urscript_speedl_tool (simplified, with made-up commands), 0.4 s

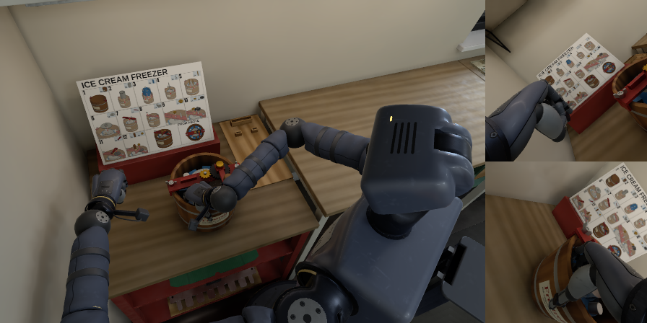R -94 913 525, 1 99 13, -77 -7 63, 64, tips 15 -11 123, 16 93 127, 6 44 74, -10 40 66, -21 39 60. L -294 767 507, -4 87 49, 9 50 -86, 0, tips 21 -44 80, 18 -48 124, 6 -44 74, -10 -40 67, -22 -39 60. Base. Camera 1063, 5 78 62, 100 -6 0

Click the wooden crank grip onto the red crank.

right: speedl(in_tool([0.000, -0.002, -0.016, 0.00, 0.00, 0.00]), a=5)
right: rq_move(87)
right: set_thumb([0.000, 0.000, 0.000])
right: set_index([0.000, 0.010, -0.002])
right: set_middle([0.000, 0.000, 0.000])
right: set_ring([0.000, 0.000, 0.000])
right: set_little([0.000, 0.000, 0.000])
left: speedl(in_tool([0.000, 0.000, 0.000, 0.00, 0.00, 0.00]), a=5)
left: rq_move(255)
left: set_thumb([0.000, 0.000, 0.000])
left: set_index([0.000, 0.000, 0.000])
left: set_middle([0.000, 0.000, 0.000])
left: set_ring([0.000, 0.000, 0.000])
left: set_little([0.000, 0.000, 0.000])
set_base([0.000, 0.000, 0.000])
